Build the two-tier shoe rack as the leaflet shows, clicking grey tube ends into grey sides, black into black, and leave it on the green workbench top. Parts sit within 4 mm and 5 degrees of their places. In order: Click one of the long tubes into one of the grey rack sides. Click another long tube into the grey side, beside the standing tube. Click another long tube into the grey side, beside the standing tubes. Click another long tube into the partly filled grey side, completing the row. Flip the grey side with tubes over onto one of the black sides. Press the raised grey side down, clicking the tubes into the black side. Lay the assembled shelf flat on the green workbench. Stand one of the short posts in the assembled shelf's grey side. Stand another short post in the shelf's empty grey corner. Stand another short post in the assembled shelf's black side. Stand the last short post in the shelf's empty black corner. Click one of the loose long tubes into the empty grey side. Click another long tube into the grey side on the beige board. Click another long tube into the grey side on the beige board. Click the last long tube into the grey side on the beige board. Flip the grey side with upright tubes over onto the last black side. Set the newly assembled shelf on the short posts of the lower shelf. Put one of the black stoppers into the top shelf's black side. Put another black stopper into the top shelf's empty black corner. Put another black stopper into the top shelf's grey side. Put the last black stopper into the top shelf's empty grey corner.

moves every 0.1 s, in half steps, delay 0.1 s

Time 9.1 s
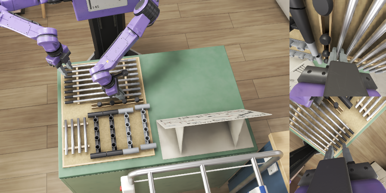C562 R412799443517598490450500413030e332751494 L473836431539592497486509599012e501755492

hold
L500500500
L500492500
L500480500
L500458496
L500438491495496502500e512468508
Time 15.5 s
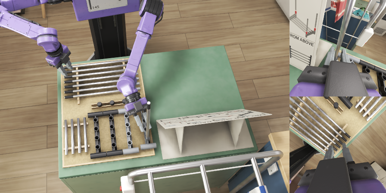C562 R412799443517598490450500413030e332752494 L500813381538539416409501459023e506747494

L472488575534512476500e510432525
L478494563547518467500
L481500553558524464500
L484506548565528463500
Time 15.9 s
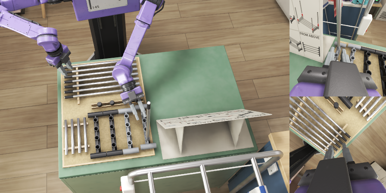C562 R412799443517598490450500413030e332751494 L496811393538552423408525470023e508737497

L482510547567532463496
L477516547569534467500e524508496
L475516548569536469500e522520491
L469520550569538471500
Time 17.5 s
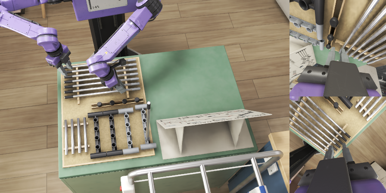C562 R412799443517598490450500413030e332751494 L473822435546589500479511597019e503749494

L491532522516514494500
L497522510
hold
hold
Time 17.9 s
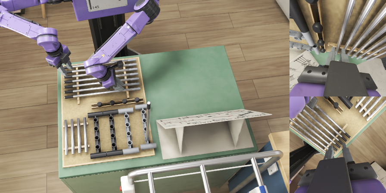C562 R412799443517598490450500413030e332751494 L472827438548588503486504599019e502752493

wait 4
L500508500
L500518500
L500536500
L500544500499500502500
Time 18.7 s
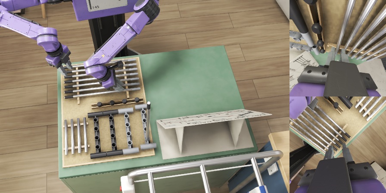C562 R412799443517598490450500413030e332751494 L472828438548588503486504599019e501753493

L498544499
L497534501
L497520501
L499508502500502500481
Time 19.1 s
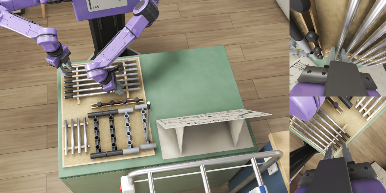C562 R412799443517598490450500413030e332751494 L472835438548588503485504599019e500757492

hold
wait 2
L500498500
L500490500
L501476498499500502500e509490500
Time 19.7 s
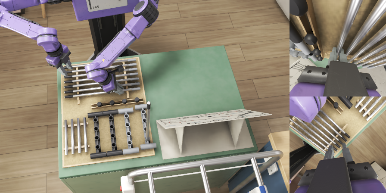C562 R412799443517598490450500413030e332751494 L472836438548588503486504599011e500757492

L503456495498498504500e517480502
L507438486496496509500
L516430463490490520500
L523432438482486533500
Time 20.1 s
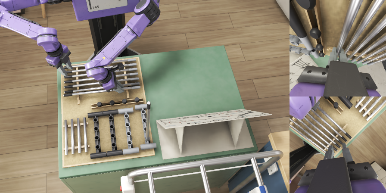C562 R412799443517598490450500413030e332751494 L472828437545589502485505599011e504752493

L537436409473478547500
L545442393466474557500e595490506
L553446386462470564500
L557448388461470568500
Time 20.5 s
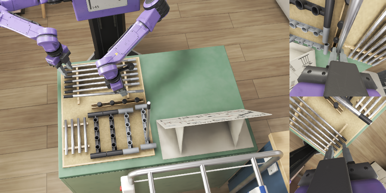C562 R412799443517598490450500413030e332752494 L478817422520598491470514594011e518749494

L557448392461470568500
L555450400459470567500
L553456410459470567500
L551462418459470567500e592540525
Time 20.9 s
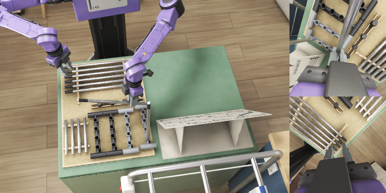C562 R412799443517598490450500413030e332752494 L488809404485594469447519582011e534751497

L549466426461472568500
L545472435461472568500
L539478443462472564500
L532484453464474560500
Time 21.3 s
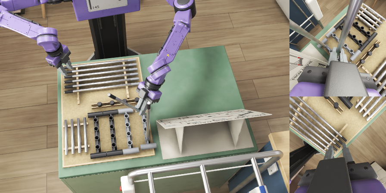C562 R412799443517598490450500413030e332752494 L496803391459572444427511568011e548760502

L524490465470478548500
L518494477479484534500
L508498488487492518500
L503498495494496508500
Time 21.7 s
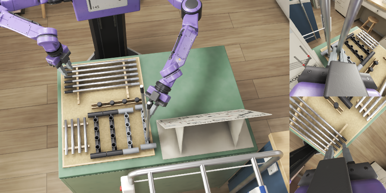C562 R412799443517598490450500413030e332752494 L501801385451550428418501557011e553767505

hold
hold
hold
hold
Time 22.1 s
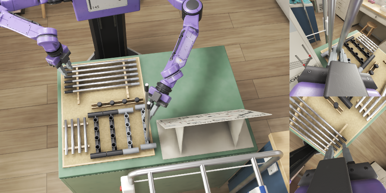C562 R412799443517598490450500413030e332752494 L501801385450547427417500556011e553767505

hold
L499520502
L498538504502500501500
L499552502
L500548500
L500546500
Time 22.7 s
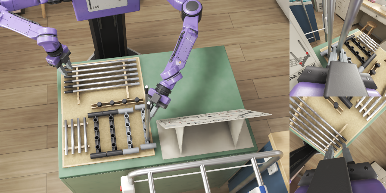C562 R412799443517598490450500413030e332752494 L500807385450548428417500556011e553771504

L500542500e496536500
L499540502e497534501
L502534501e498528504
L502528501e497516501
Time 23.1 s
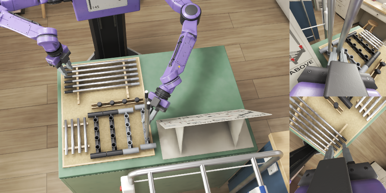C562 R412799443517598490450500413030e332752494 L500813385450547427417499556011e552776505

L500534500e496514500
Le495508497
L499530497
L499518497
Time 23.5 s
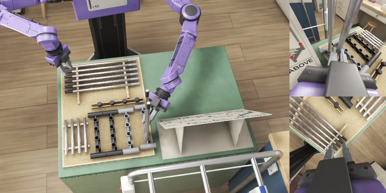C562 R412799444517598490450500413030e332752494 L500814386450546426417500556011e552776505

L499506497
L501504498
L500502500
hold
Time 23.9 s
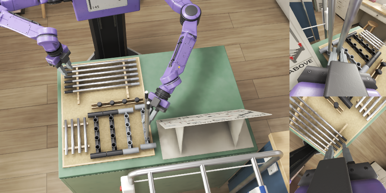C562 R412799443517598490450500413030e332752494 L500814385450546427417500556011e553775505

hold
hold
hold
L500504500502500501513
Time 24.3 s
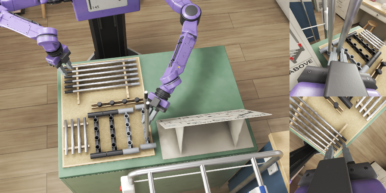C562 R412799443517598490450500413030e332752494 L500814385450547427417500556011e553775505

hold
hold
hold
L501498503
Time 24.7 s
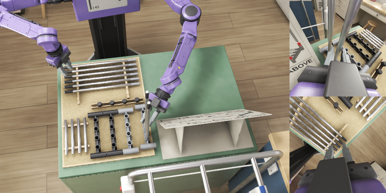C562 R412799443517598490450500413030e332752494 L500814385450547427417499556024e552775504

L509496513
L518494527501502498500
L532490549502502496500
L535490566504506491500
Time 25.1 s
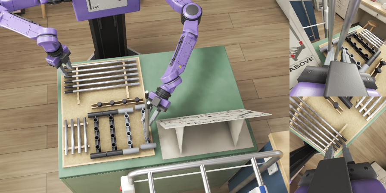C562 R412799443517598490450500413030e332752494 L502814388450548428418499557024e556774507

L521496570512512479500
L497506565521520466500
L469516558531528450500
L450522553535534441495e455442465
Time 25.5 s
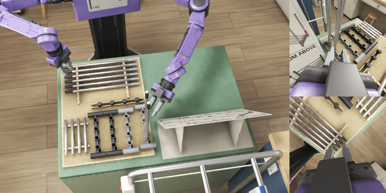C562 R413799444517598490450500413030e332752494 L505813399452559435422505563024e561765511

L438524559538536436500e436442453
L434524563537536433500e423444452
L432522576536534431500e414438454
L430520584537534429500e402442455
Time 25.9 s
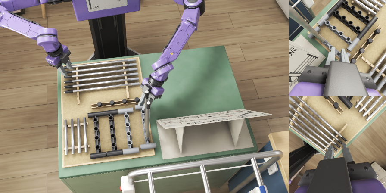C562 R412799443517598490450500413030e332752494 L494818409468586459441515579019e550755504

L427516596537532429500e391444458
L426514602535532428500e380448464
L429510610535530428500e372452471
L433510614533528427500e366462479
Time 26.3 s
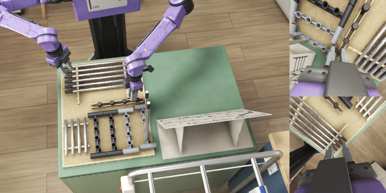C562 R412799443517598490450500413030e332752494 L482821425501598482465517592019e531746497

L441514607530524434500
L452524590526520446500
L468528560517514464500
L483530534511508481500
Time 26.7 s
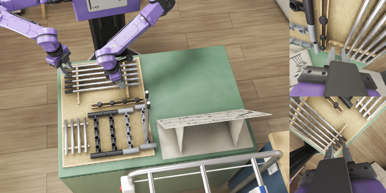C562 R412799443517598490450500413030e332752494 L472823443535594496483510598019e512743495

L493520514
L499512506
L499504502501500498500
L499500502
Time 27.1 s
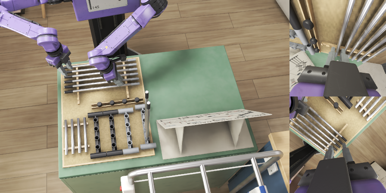C562 R412799443517598490450500413030e332752494 L471827445540592498486508599019e509744495

hold
hold
hold
L500508500
L500520500499500502500
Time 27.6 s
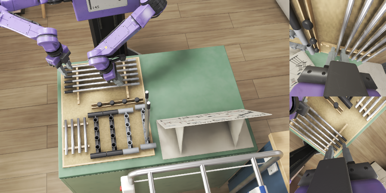C562 R412799443517598490450500413030e332752494 L471827446541591499486508599019e509744495

L498536499
L498544499e503530490
L497542501499500502500e502526492
L497534501e503524493
